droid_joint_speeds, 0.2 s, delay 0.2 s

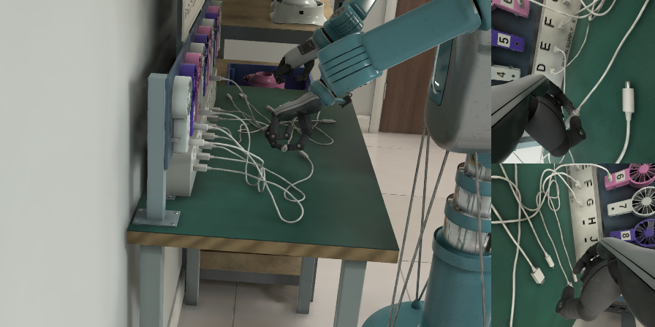R joints 91 59 -123 119 9 -53 55, 491 -289 77, 30 -42 -86, 81 59 0, 15, tips 17 26 106, 18 68 107, 7 43 74. L joints 70 18 -104 104 18 -101 80, 447 111 34, 5 48 -88, -100 9 -1, 0, tips 18 -36 106, 19 -57 107, 7 -44 66. Torso joints 292. Base. Camera 309 1539 605, 14 -91 -39, -98 -18 6

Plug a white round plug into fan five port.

[0.01, 0.01, 0.00, 0.02, 0.01, -0.01, -0.01, 0.84, 0.000, 0.000, 0.000, 0.000, 0.000, 0.000, 0.000, 0.000, 0.000, 0.31, 0.27, -0.07, 0.24, -0.01, 0.57, -0.52, 1.00, 0.000, 0.000, 0.000, 0.000, 0.000, 0.000, 0.000, 0.000, 0.000, -0.004, 0.000, 0.000, 0.00]
